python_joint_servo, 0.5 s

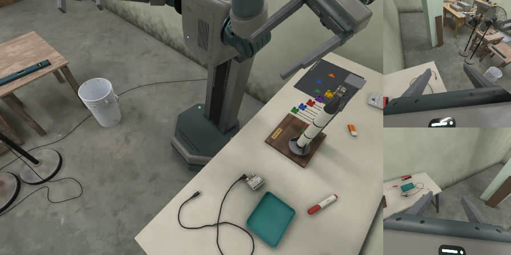R joints 94 31 -41 118 -93 82 34, 544 -12 1325, 45 73 -51, 84 -54 -4, 93. L joints 161 -6 77 125 57 105 -120, 294 456 1323, 75 -28 -59, -19 -96 20, 105. Torso joints 656. Camera 681 664 1612, -35 -45 -82, -79 61 0
right.servo_j([1.647, 0.547, -0.720, 2.058, -1.616, 1.430, 0.588])
right.gripper.move(0.093)
left.servo_j([2.815, -0.112, 1.342, 2.175, 0.997, 1.830, -2.088])
left.gripper.move(0.105)
torso.move(0.656)

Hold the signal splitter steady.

right.servo_j([1.535, 0.443, -0.814, 2.190, -1.752, 1.357, 0.638])
right.gripper.move(0.019)
left.servo_j([2.673, -0.085, 1.280, 2.269, 1.078, 1.700, -1.984])
left.gripper.move(0.084)
